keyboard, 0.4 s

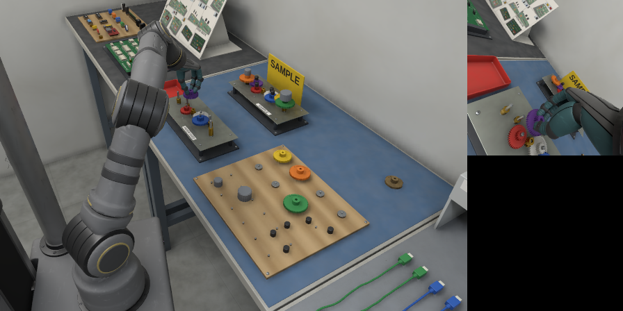R -117 566 977, 0 100 0, 71 0 70, 8, tips 13 29 104, 20 50 105, 5 50 106. Base. Camera 669, 1 64 77, 100 -1 0

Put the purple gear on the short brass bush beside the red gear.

> a5 f5 w6 x8
